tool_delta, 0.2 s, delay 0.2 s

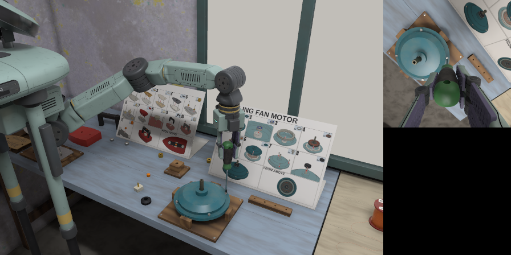R 107 564 888, 0 100 0, 96 0 29, 31. Base. Camera 1569, -1 47 88, 100 2 0

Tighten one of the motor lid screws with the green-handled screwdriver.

R501501505500500571491 B500500500
